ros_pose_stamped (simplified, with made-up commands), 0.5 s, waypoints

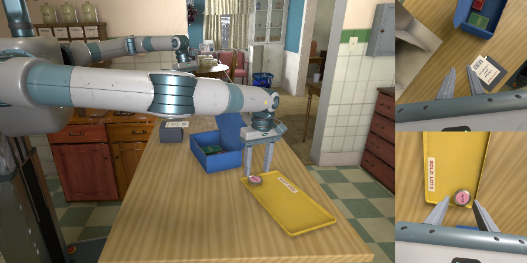R 762 -251 54, -1 6 -100, -100 -9 0, 64. L 639 258 207, 14 -21 -97, -82 -58 0, 30. Base. Camera 408 -941 523, 19 90 -39, 97 -22 -3
right_pose: {position: {x: 0.7618, y: -0.2511, z: 0.0539}, orientation: {x: -0.737, y: 0.675, z: 0.022, w: 0.018}}
right_gripper: {position: 0.0636}
left_pose: {position: {x: 0.6394, y: 0.2578, z: 0.2069}, orientation: {x: 0.881, y: -0.455, z: 0.114, w: 0.061}}
left_gripper: {position: 0.0299}
base: {forward: 0.0000, left: 0.0000, turn_left: 0.000}

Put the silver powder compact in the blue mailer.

right_pose: {position: {x: 0.7614, y: -0.2510, z: 0.0179}, orientation: {x: -0.737, y: 0.675, z: 0.022, w: 0.018}}
left_pose: {position: {x: 0.6394, y: 0.2576, z: 0.2070}, orientation: {x: 0.881, y: -0.455, z: 0.113, w: 0.062}}
base: {forward: 0.0000, left: 0.0001, turn_left: 0.000}
